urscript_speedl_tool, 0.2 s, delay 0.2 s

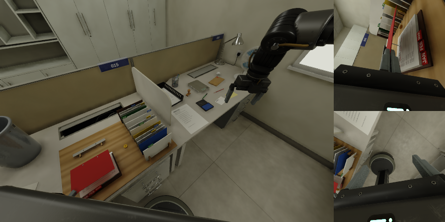R 347 348 399, 0 100 0, 99 0 -12, 110. L -456 672 83, 36 6 93, 8 99 -10, 1. Base. Camera 776, 0 72 69, 100 0 0

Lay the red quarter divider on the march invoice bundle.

speedl(in_tool([0.000, 0.000, 0.000, 0.00, 0.00, 0.00]), a=5) # right
rq_move(0) # right
speedl(in_tool([-0.003, 0.027, 0.001, 0.00, 0.00, 0.00]), a=5) # left
rq_move(254) # left
set_base([0.000, 0.000, 0.00])
